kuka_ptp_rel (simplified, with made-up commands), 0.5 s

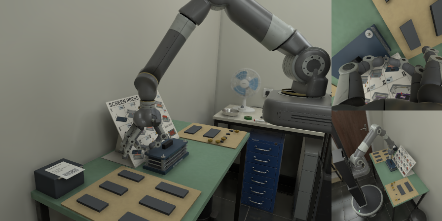R joints -21 47 1 100 -11 38 -40, 579 205 90, 0 0 -100, 62 79 0, 10, tips 0 -19 158, 30 100 174, 0 15 160, -30 100 174. Torso joints 877. Base. Camera 89 968 481, 46 -85 -24, -88 -48 2

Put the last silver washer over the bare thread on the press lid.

PTP_REL {A1 0.05, A2 1.36, A3 0.03, A4 -0.36, A5 0.23, A6 -1.16, A7 0.35}
GRIP(1.2)
SET_thumb({thumb_x 0.0, thumb_y 1.3, thumb_z -0.2})
SET_middle({middle_x 0.0, middle_y -2.0, middle_z -1.1})
